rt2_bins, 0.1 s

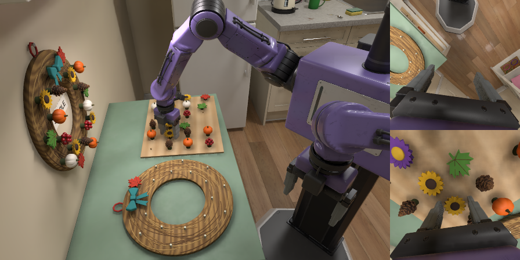R 316 -560 34, 0 0 -100, -31 95 0, 58. L 383 54 253, 0 0 -100, 0 100 0, 94. Base. Camera 769 146 738, -49 -59 -64, -74 67 -5

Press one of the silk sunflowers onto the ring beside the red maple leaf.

0 128 128 128 128 128 128 98 128 128 128 128 128 128 0 128 128 128
